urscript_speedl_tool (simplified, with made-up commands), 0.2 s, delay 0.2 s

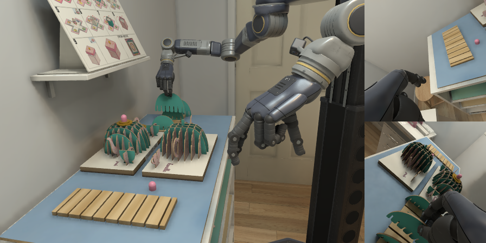R -73 280 1243, 0 100 1, -15 1 -99, 0, tips 16 42 124, 21 56 125, 4 53 123, -10 41 66, -22 39 60. L 137 212 436, 0 100 1, 100 0 10, 96, tips 15 12 123, 24 -105 125, 6 -106 126, -10 -40 66, -21 -39 60. Base. Camera 436, -2 32 95, 100 6 0

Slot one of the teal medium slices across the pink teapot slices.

right: speedl(in_tool([0.012, 0.048, -0.061, 0.00, 0.00, 0.00]), a=5)
right: rq_move(255)
right: set_thumb([0.000, 0.000, 0.000])
right: set_index([0.000, 0.000, 0.000])
right: set_middle([0.000, 0.000, 0.000])
right: set_ring([0.000, 0.000, 0.000])
right: set_little([0.000, 0.000, 0.000])
left: speedl(in_tool([0.000, 0.000, 0.000, 0.00, 0.00, 0.00]), a=5)
left: rq_move(0)
left: set_thumb([0.000, 0.000, 0.000])
left: set_index([0.000, 0.000, 0.000])
left: set_middle([0.000, 0.000, 0.000])
left: set_ring([0.000, 0.000, 0.000])
left: set_little([0.000, 0.000, 0.000])
set_base([0.000, 0.000, 0.00])
